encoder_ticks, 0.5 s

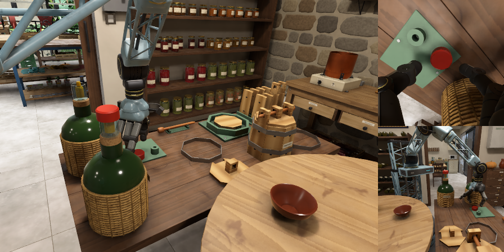R joints 12 60 38 90 -47 47 -138, 784 158 76, 0 0 -100, -100 -5 0, 67, tips 0 -47 176, 30 124 158, 0 44 178, -30 122 159. Torso joints 541. Base. Camera 129 -244 517, 86 27 -44, 32 -95 5
2189,2728,2482,3067,1516,2588,474,67,0,-47,176,30,124,158,0,44,178,-30,122,159,541,0,0,2048

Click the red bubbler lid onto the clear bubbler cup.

2182,2743,2470,3065,1507,2572,481,51,0,-42,175,30,123,158,0,37,177,-30,124,157,541,0,0,2048
